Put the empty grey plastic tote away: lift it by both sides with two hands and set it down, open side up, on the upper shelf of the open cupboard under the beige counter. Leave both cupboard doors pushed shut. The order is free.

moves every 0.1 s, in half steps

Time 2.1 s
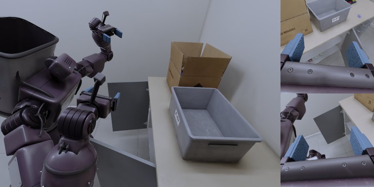C534 R471569354514518597598512484094e445637274 L466539469579530447441516421094e431592549

hold
R497490500e490484490 L494490500
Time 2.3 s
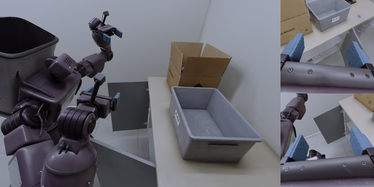C534 R471569354514518597598512484094e445637274 L466539469579530447441516421094e431592549

R492470500500500497500e470456476 L489472500500500497500e473472504
R486450500500500494500e453428470 L483450500500500494500e456452507
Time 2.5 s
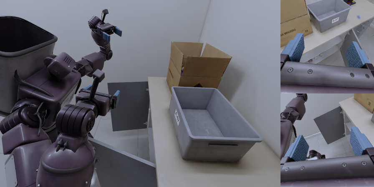C534 R470565354514518597598510484094e443633272 L465535469579529447441517421094e429589549

R486442500e449418475 L484442501e448442507
R499448499e450422479 L497448500e449442506
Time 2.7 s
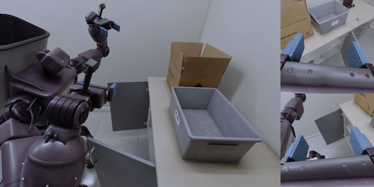C534 R468558354514518597598509484094e438624269 L463528469580528447441518421094e424583550

R510462499e453430484 L511462500500500503500e452448506
R513476499500500503500e455442489 L517476500500500503500e456458504
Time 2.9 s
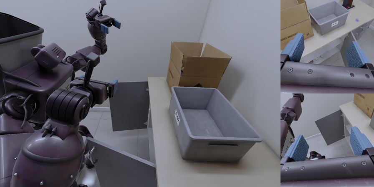C534 R469555354514518597598509484094e433617267 L464525469580528447441517421094e419577550

R511494500499500504500e460462492 L516494501499500504500e467476504
Re476482493 L513506501
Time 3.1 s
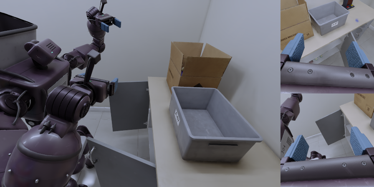C534 R470554354514519597598511484094e429612267 L465524469579529446441516421094e415574551

R508508500500502503500 L508508500500500503500
L503502500
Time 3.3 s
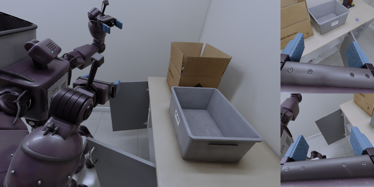C534 R471555354514519597598512484094e428612266 L467525469579530446440516421094e414575551

L494494500
R497494500500500500460 L496496501501498499460
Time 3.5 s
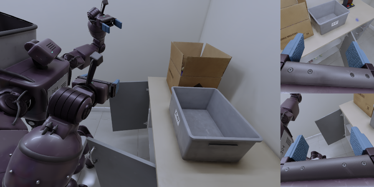C534 R470554354514519597598511483094e428612266 L466524469579530446441516421094e414575551

R513504496497506503460 L520510511497496497460
R531512491494514506460 L545524523494492494460
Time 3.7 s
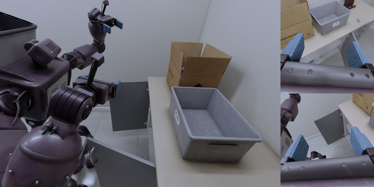C534 R472555353517520597597513481094e427611266 L469526470580528448442516420089e415576551

R542516489490524507500 L568538534489488492500
R552516487487530510460 L581546541489484489468
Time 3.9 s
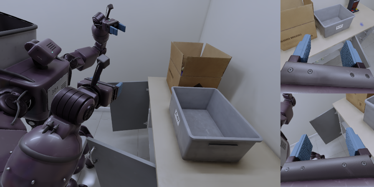C534 R477557352525524594595515471069e426609264 L476530474584524450447514417060e416582550

R557520483486532511500 L588556540489482489500
R559520483487532513500 L589560538490482490500
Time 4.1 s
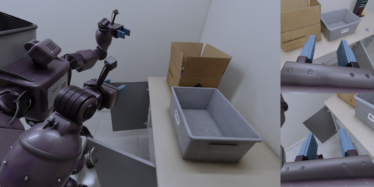C534 R483559351534530589590517460050e425604262 L486536478587519455452513413050e417590550

R557522483486532511500 L589564532490484493500
R557520483486532511500 L588566528490484493500
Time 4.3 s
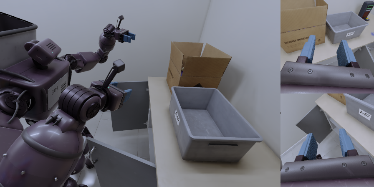C534 R489562349542536583584518450050e424599260 L495542482590515459458511410050e418597548

R558520482486532511500 L588568520492482494500
R558520482486534511500 L589572513494482497500
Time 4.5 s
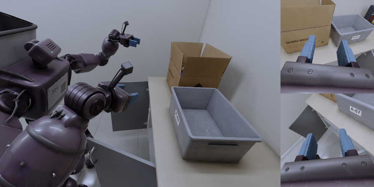C534 R495564347549542576577519440050e424594259 L504549484593512465464509407050e419604546

R557522480486534511500 L588572503497480500500
R555522479489532511500 L585574494499480504500
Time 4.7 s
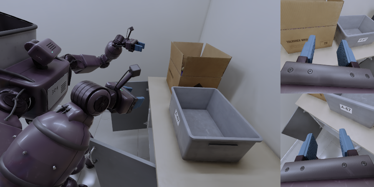C534 R501566345556547568569519430050e425590259 L513557484595512471470508405050e422608544

R555522479489532511500 L581572479499478510500
R555520479486532511500 L576572463500478514500
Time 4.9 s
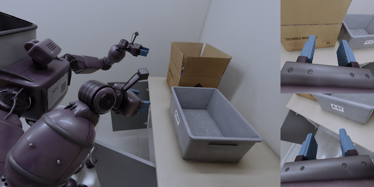C534 R507569343561552559560518422050e426587260 L521564482596516478477506403050e427612540

R555520482486532511500 L569564445501478521500
R554520480486532511500 L561558431501478527500
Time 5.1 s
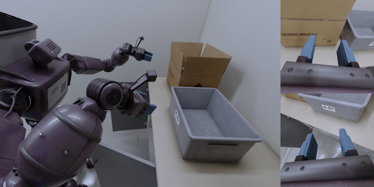C534 R512571342565558549550516415050e430584261 L529571476596524486484505401050e435614534

R554522480486532511500 L549544417501480533500
R554522480487532513500 L540536409500484537500
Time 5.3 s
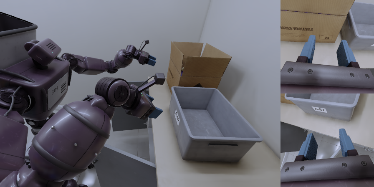C534 R518573340567563539539514409050e433583263 L534576467593535492490504401050e445613526

R552520482487532513500 L530524405500488537500
R552520479486534511500 L524520402499490538500
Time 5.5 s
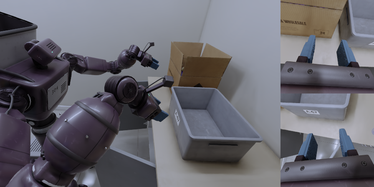C534 R523575338568568528528511405050e438582266 L537578457588547496494502400050e454610517

R552522479486532511500 L517512398499492538500e578456411
R552522482486532511500 L511506395499494538500e568428424
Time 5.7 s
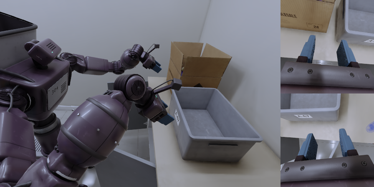C534 R529577335568571517517507402050e442581270 L538580447581559498497501400050e462606508

R555522482486532511500 L511504401501496538500e558414433
R558520484487530510500 L518504411500496537500e549414433
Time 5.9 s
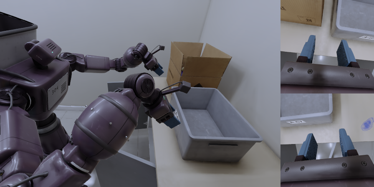C534 R535579334566575505505502400050e447580274 L540580437572569499498501400050e468597501

R572528487493520507500 L542514432500498528500e537440435
R588534491497510503500 L571524452500498514500
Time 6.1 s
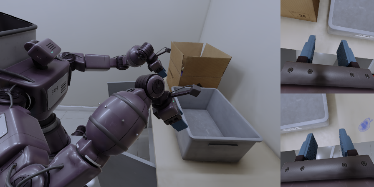C534 R543582332565576500499500400050e451580278 L545582430565576500499500400050e472590494

R585532494499502501500 L579528474
R569524499 L571524489
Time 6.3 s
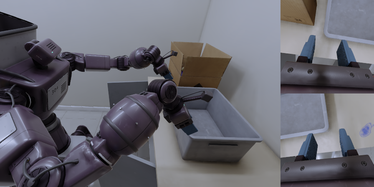C534 R551586332564577499498500400050e456582283 L553585427564577500499501400050e474589488

R541512499 L545512500499502499500
R516502501 L518504501
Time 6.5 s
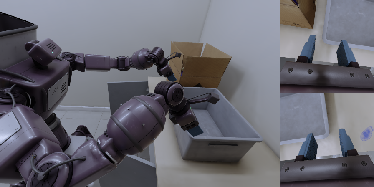C534 R555587332564577499498500400050e458582286 L557586427564577499499500400050e475588485

hold
hold
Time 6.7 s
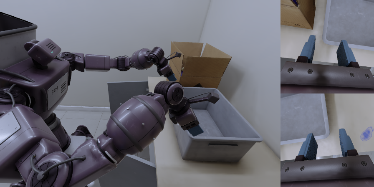C534 R555586332565576499499500400050e458582286 L557586427565576499499500400050e475589485

hold
hold
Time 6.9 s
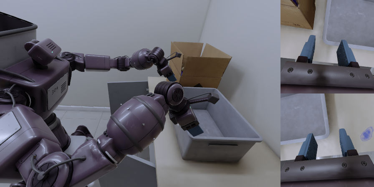C534 R555587332565576499499500400050e458582286 L557586427565576499499500400050e475589486

L500498500
Re494476492
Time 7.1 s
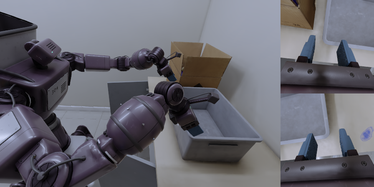C534 R555587332565576499499500400050e458582286 L557586427565576499499500400050e475589486

Re492456486
Re489448486
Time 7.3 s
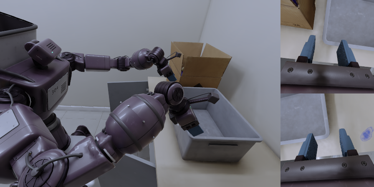C534 R555587332565576499498500400050e457578285 L557586427565576499499500400050e475589486

R500498500e490450490
Re489450492
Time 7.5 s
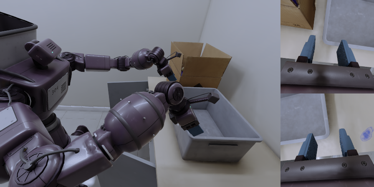C534 R555586332565576499498500400050e456573284 L557586427565576499499500400050e475589486

Re487452493
Re490452496
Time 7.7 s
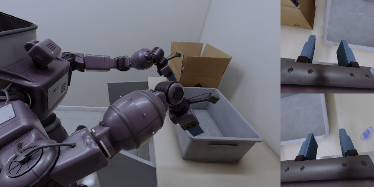C534 R555587332564576499498500400050e455568283 L557586427565576499499500400050e475589486

Re492452500
Re493456501
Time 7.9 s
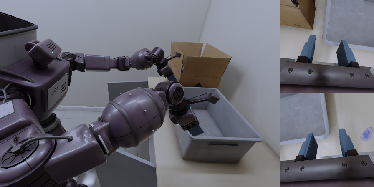C534 R555587332564577499498500400050e454563283 L557586427565576499499500400050e475589486

R500498503501500499500e492454503
Re490454504
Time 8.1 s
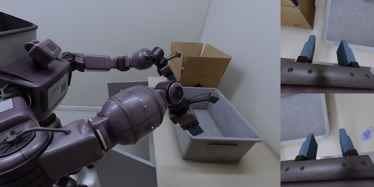C534 R555587332565576499498500400050e453559283 L557586427565576499499500400050e475589486

Re490452507
R500498500e493456510
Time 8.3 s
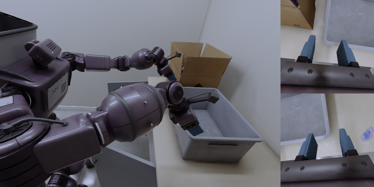C534 R555587332565576499498500400050e452554284 L557586427565576499499500400050e475589486

Re494460511
Re496466510
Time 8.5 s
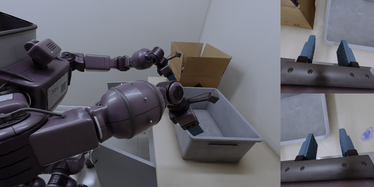C534 R555587332565576499498500400050e452549285 L557586427565576499499500400050e475589486

hold
hold
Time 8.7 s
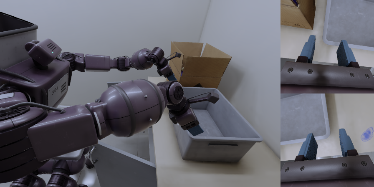C534 R555587332565576499498500400050e451547286 L557586427565576499499500400050e475589486

R500498500
hold
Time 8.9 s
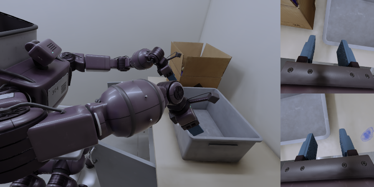C534 R555587332565576499498500400050e451547286 L557586427565576499499500400050e475589486

hold
R523518500 L523518500
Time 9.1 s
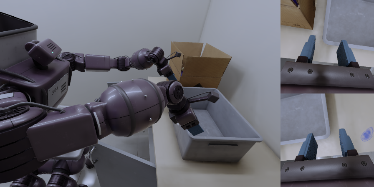C534 R555586332565576499498500400050e451547286 L557586427565576499499500400050e475589486

R545536497 L545534500
R561550499 L562548500
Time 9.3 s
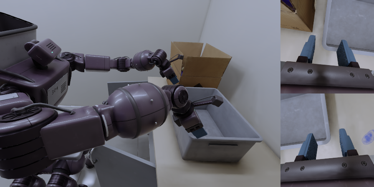C534 R560591332564576499498500400050e454549288 L563590428565576499499500400050e476590484

R562550497 L564548501
R558548499 L559548503
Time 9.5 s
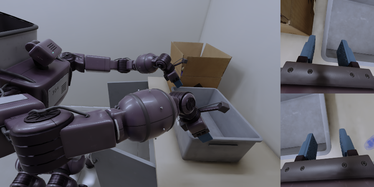C534 R567596332564577499498500400050e458553292 L569595428564576499499500400050e477590480

R554550497 L554548506
R547548499 L545546506
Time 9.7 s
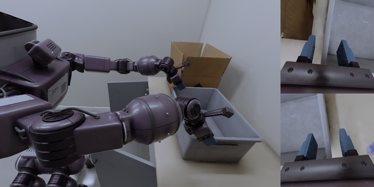C534 R572602331564576499498500400050e462557296 L575601428564576499499500400050e477591477

R534538500 L534538503
R517518500 L516518501
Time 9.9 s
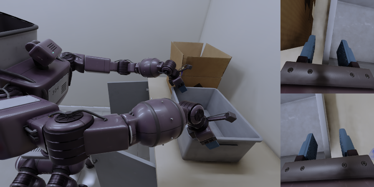C534 R575605332564576499498500400050e465561299 L578604428564576499499500400050e478591474

L503504500
hold
